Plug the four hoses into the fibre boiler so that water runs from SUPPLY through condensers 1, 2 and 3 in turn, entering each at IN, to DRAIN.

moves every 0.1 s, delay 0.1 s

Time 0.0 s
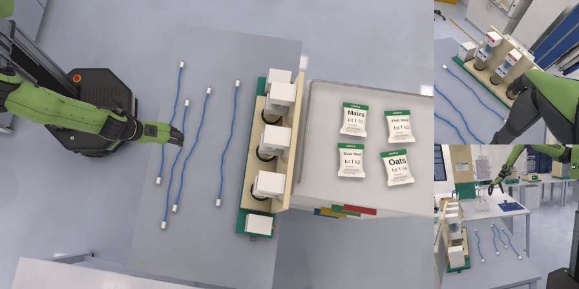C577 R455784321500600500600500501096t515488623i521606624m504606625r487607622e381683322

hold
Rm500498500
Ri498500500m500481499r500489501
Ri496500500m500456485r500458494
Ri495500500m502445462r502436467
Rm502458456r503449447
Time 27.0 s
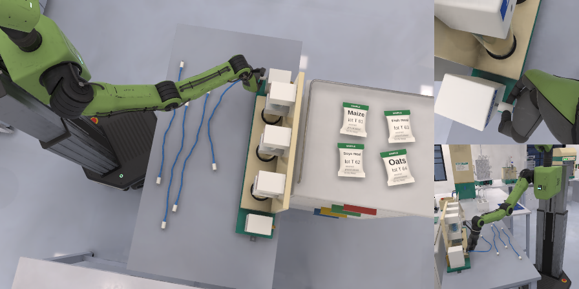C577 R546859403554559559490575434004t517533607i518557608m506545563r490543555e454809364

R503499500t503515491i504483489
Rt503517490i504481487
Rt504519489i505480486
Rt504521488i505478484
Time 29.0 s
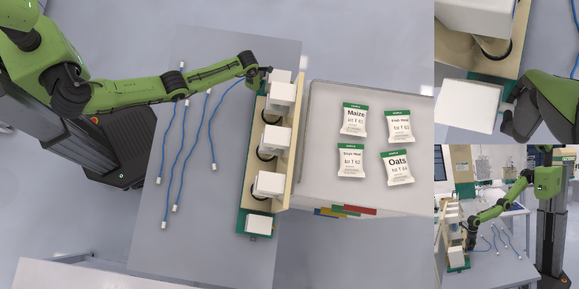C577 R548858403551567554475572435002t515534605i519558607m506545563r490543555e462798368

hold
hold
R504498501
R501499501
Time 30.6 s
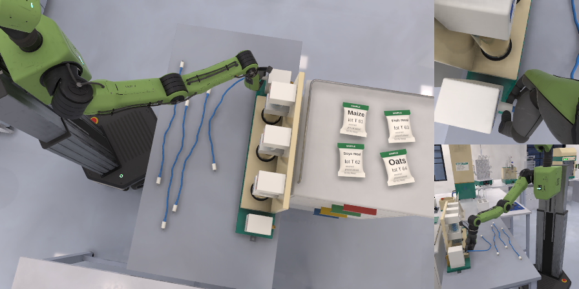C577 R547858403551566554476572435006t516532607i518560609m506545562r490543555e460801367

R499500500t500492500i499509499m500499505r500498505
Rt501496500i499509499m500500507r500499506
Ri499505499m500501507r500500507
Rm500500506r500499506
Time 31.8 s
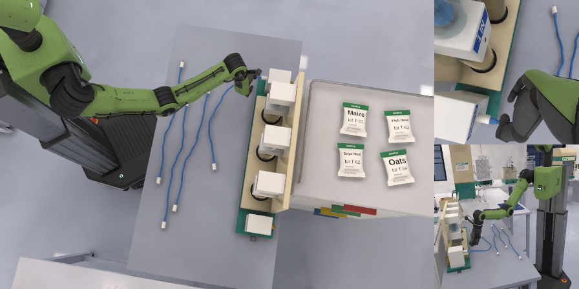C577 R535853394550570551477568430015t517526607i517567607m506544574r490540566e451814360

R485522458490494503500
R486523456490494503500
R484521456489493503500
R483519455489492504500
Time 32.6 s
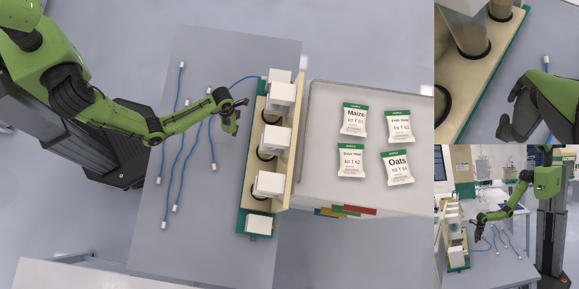C577 R519870356532588536488541410015t517526607i517567607m506544574r490540566e439825336

R477511454488491506500
R477509455488490506500
R476507456488489507500
R475504457488489508500
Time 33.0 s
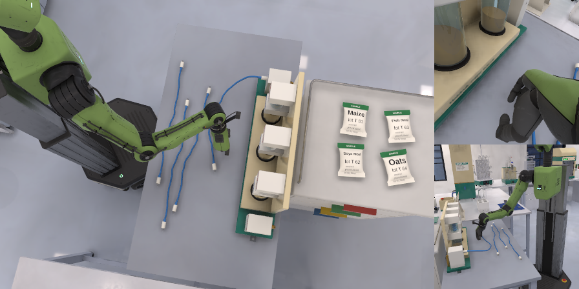C577 R509875336520595523499524403015t517526607i517567607m506544574r490540566e432827322

R475502458488489508500
R476500459488489508500
R476498461488489508500
R477496464488489509500
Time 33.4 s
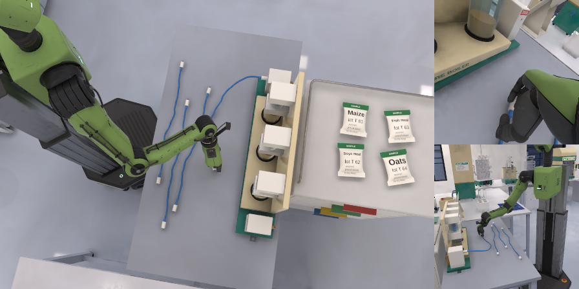C577 R498876318506600508514507401015t517526607i517567607m506544574r490540566e425825308

R477495466489489510500
R478494469489489510500
R478493470489489510500
R479492472489489510500
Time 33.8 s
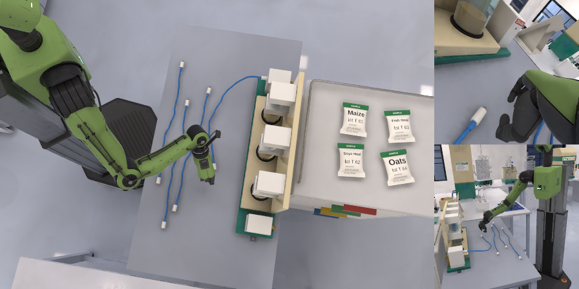C577 R487874303492599491531494405015t517526607i517567607m506544574r490540566e419820296

R479491473490489510500
R480490475490489510500
R481489477490489511500
R482488479490489511500
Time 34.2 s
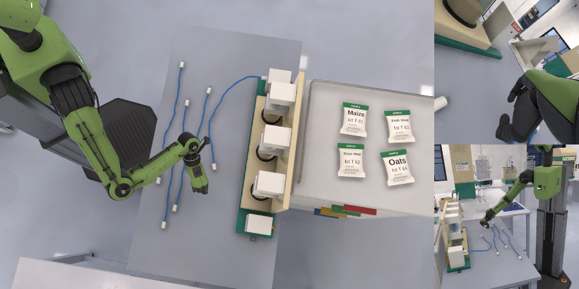C577 R478870291480594474547486413015t517526607i517567607m506544574r490540566e415814286

R482488480490489511500
R482487482491489512500
R484488484491490511500
R491493490495494507500
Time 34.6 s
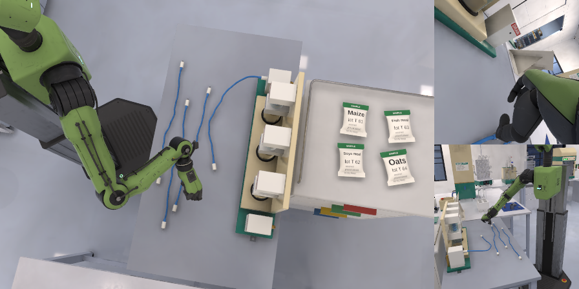C577 R470864282471585457564484425015t517526607i517567607m506544574r490540566e412806278

R497498497498498503500
hold
hold
hold
hold
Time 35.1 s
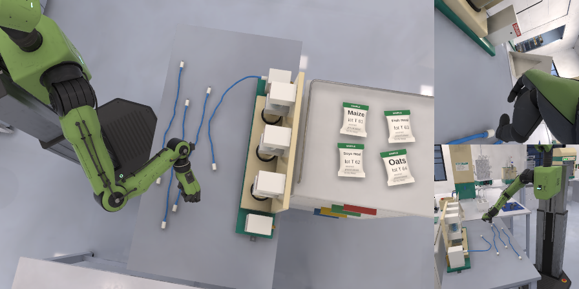C577 R468863280468583453567485428015t517526607i517567607m506544574r490540566e412804276

B499500503
B497500513
B494500526
R500499501 B490500539
B487499551
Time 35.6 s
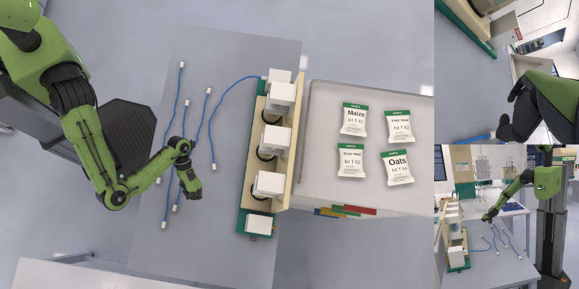C577 R471863283470583452570485430015t517526607i517567607m506544574r490540566e414804277

B484499561
B483499568
R501499501 B481499573
R501500501500499500500 B481499576
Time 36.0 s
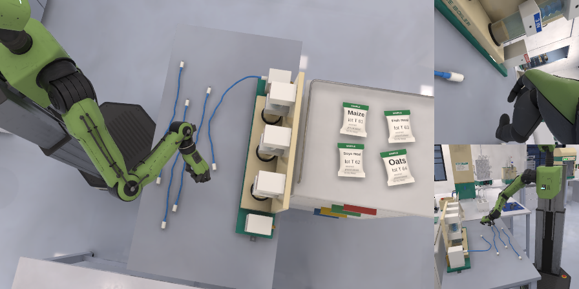C577 R479863301479583448581485443015t517526607i517567607m506544574r490540566e424804285

R500500500 B481499576
B481499574
B482499569
B484499561
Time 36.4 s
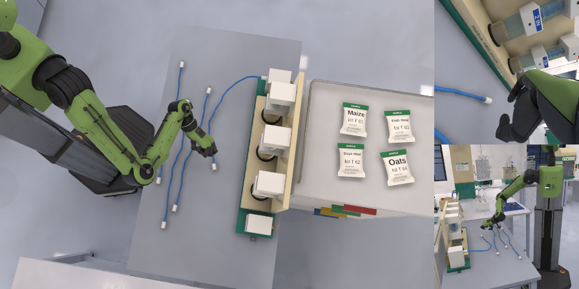C577 R485863325491583444592485463015t517526607i517567607m506544574r490540566e435804297

B487499550
B490499539
B494500526
R500500499 B497500513
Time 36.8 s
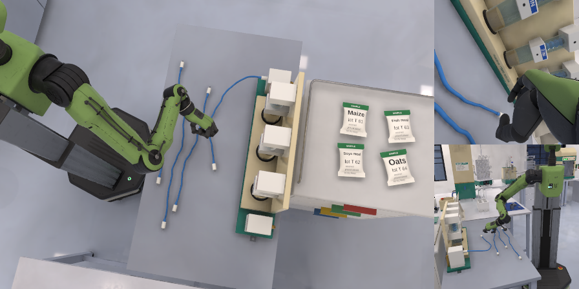C577 R485863342500583444596485478015t517526607i517567607m506544574r490540566e441803307

R499501499500501500500
hold
R500500500
hold
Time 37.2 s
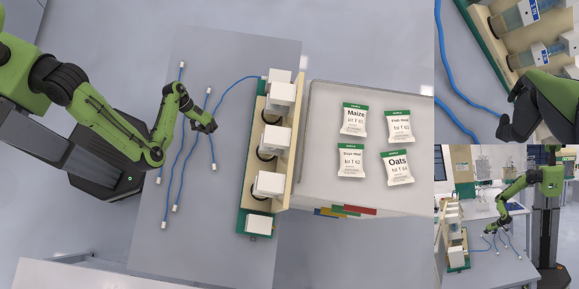C577 R485863344501583444597485480015t517526607i517567607m506544574r490540566e441804308

hold
R505505487495495502500
R510511473491491504500
R512513466489489505500
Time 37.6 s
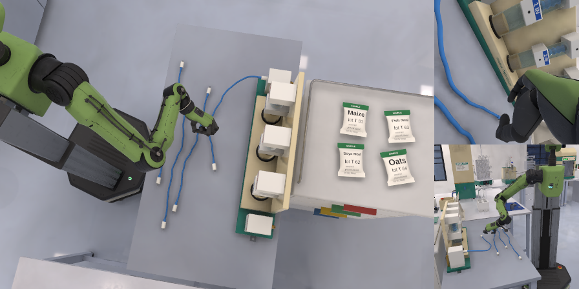C577 R487864340502580440598486485015t517526607i517567607m506544574r490540566e442803307

R512511467490489505500
R511509468490489505500
R511507468490489505500
R511506468490490506500
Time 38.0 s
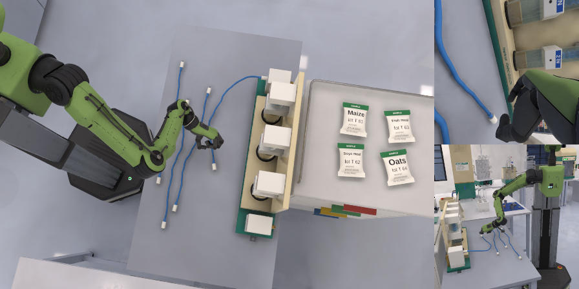C577 R492868326507570429600493503015t517526607i517567607m506544574r490540566e443795301

R510505471490491506500
R506503482494494504500
R502501494
hold
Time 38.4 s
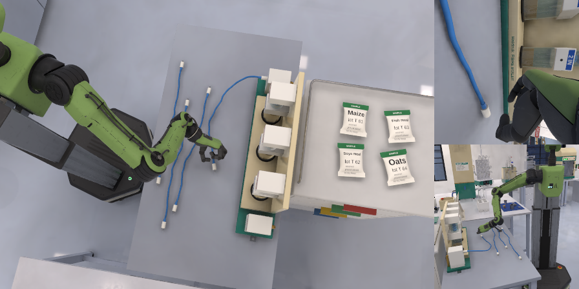C577 R496870315511562422599500514015t517526607i517567607m506544574r490540566e445789299

hold
hold
hold
R500512496506500500500
R500524493511500501500
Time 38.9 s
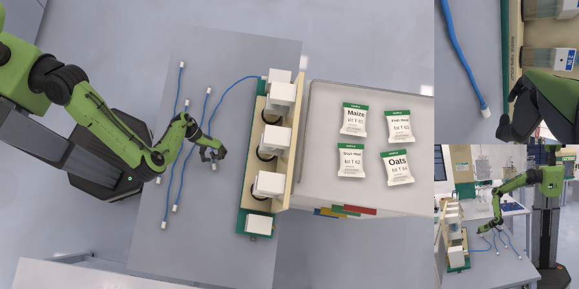C577 R496870316511563423599500514015t517526607i517567607m506544574r490540566e445789298

R500525491512500502500
R499521493511500502500
R499516495509500501500
R500511498507500501500
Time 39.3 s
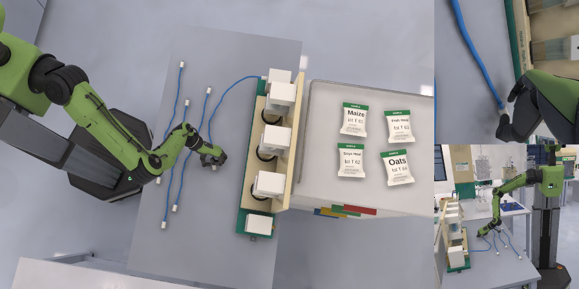C577 R496881313509575435599500514015t517526607i517567607m506544574r490540566e442789296

R500506499
hold
hold
Rt501504500i501496501
Rt501505500
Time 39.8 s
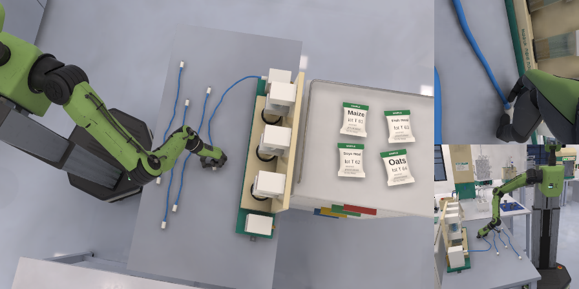C577 R496883312509578438599500514014t517526606i517567607m506544574r490540566e442789296

Ri501495500
Ri500495500
Ri500495500
Rt500501500i500495500
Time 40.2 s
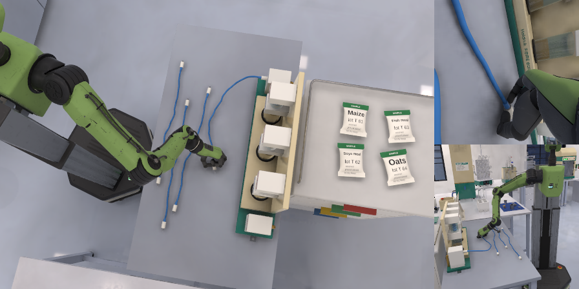C577 R496883312509578438599500514008t517531606i518563608m506544574r490540566e442789296

R500500499500500500500t500502500i501495500
Rt500503500i501495500
Rt500502499i500497499
Rt501509495i501491495m500500498r500500498
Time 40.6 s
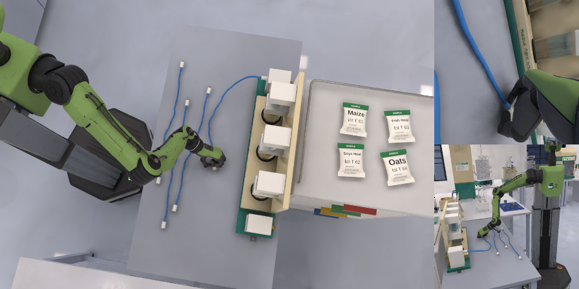C577 R496883312509578438599500514005t517532607i518560608m506544574r490540566e442789296

Rt502515491i503485490m500500497r500500497
Rt502517491i503484490m500500497
Rt502518491i504483490m500500497r500500497
Rm500500497r500500497
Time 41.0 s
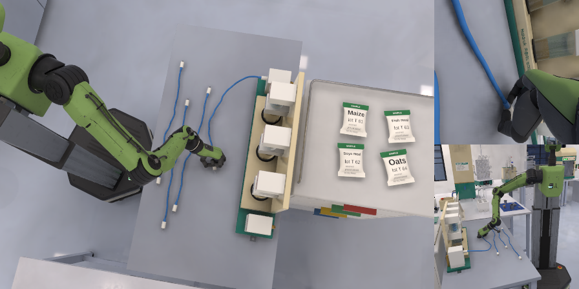C577 R496883312509578438599500514003t518533605i519559607m506544571r490541563e442789296

Rm500500497
Rt502513493i503486492m500500497r500500497
Rt502514493m500500497
Rt502516491i503484490m500500497r500501497
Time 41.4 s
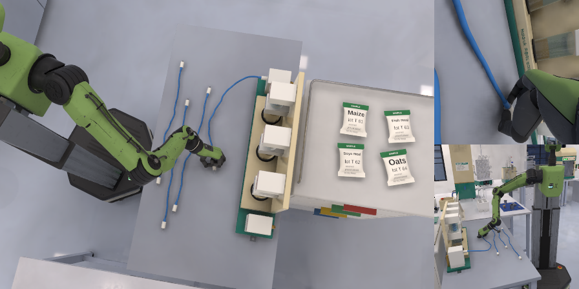C577 R496883312509578438599500514003t518534606i518559608m506544567r490541560e442789296

R500499500t502520488i504480487m500500497
R504494500500499499500t503521487i505479485r500501498
R508488501500498497500t503522487i504478485m500501498r500501498
R510482504500497496500t503519490i504481488
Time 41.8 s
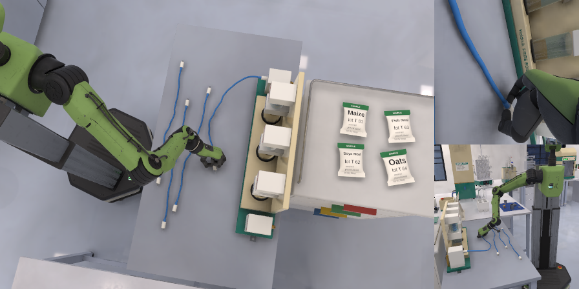C577 R497881312511578439599498515003t518534606i518559608m506544564r490542557e443788296

R510479507499496496500t502514492i503485491m500501498r500501498
R511478513497494496500t501510495i502489494m500501498r500501499
R513479518495493497500m500501499
R514482523490493499500
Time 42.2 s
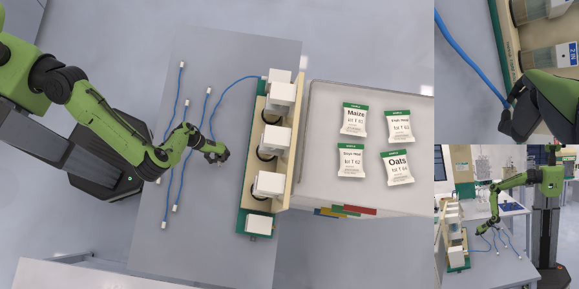C577 R502873316520576438597493522004t518534606i518559608m506545562r490543555e449779298

R513485527486494502500
R509489530484495506500t502512494i503488492m500500501r500500501
R505492531484495509500
R502494533485495511500t502514493i503485491
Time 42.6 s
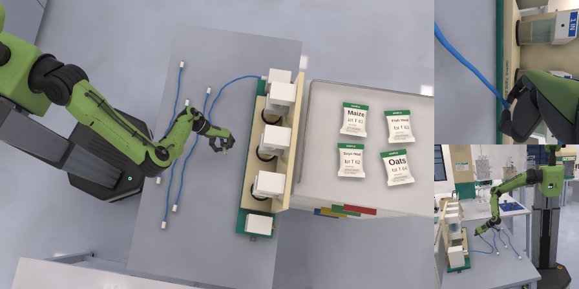C577 R507867328522563425595504531004t518534606i520559608m506546562r490543555e449786302

R500495534487494513500t502516492i500484490
R498495537488493514500t503518490i502482488
R497494538490492515500t503521488i505480486
R496493540491491515500t503522486i505478484
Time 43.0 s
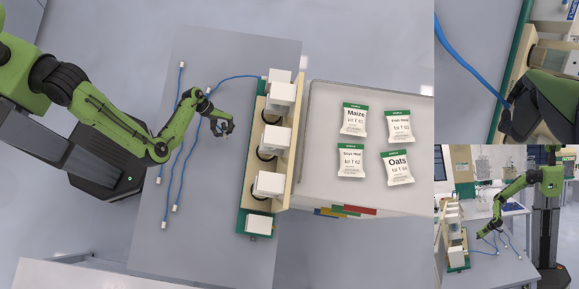C577 R506864342517552416589529536003t518534606i518559608m506546562r490543556e446801311

R496491540492491515500t503520488i505480486
R496490541493490515500t502518490i504482488
R496490538495490514500t502516492i504484490
R497493524497493508500t502518490i504482488
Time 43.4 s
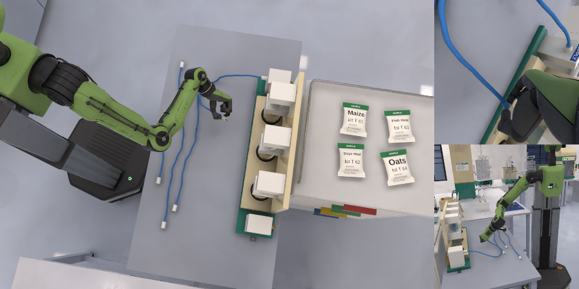C577 R505860360518547413574551543003t518534606i518559608m506546562r490543556e445811326

hold
Rt501513494i503486492m500500499r500501499
R500500500500500500500t501510496i503489494
R500500501
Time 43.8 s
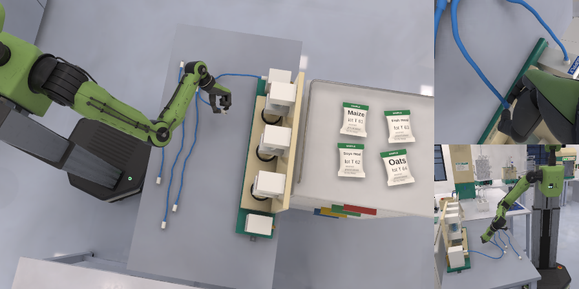C577 R504859364520546413570556546003t518534606i518559608m506546562r490544555e445813331

Ri502489493r500499500
hold
hold
hold
